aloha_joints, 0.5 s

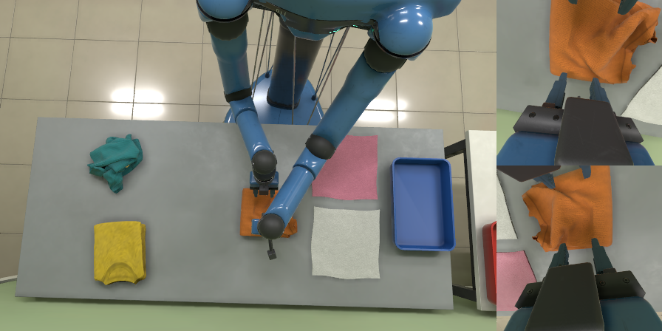R joints -29 7 116 -3 -104 18, 469 -14 93, 31 11 -95, 18 -98 -5, 46. L joints -21 34 77 4 -109 -148, 590 7 93, 1 -7 -100, -18 98 -7, 46. Torso joints 636. Base. Camera 615 -48 1452, -17 -3 -99, -21 98 1
[-0.365, 0.589, 1.341, 0.063, -1.894, -2.579, 0.49, -0.508, 0.116, 2.023, -0.059, -1.813, 0.312, 0.49, 0.636, 0.000, 0.000, 0.000]

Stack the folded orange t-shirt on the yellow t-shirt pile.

[-0.486, 0.724, 1.044, -0.002, -1.765, -2.485, 0.53, -0.361, 0.131, 1.967, -0.041, -1.894, 0.176, 0.52, 0.636, 0.000, 0.000, 0.000]
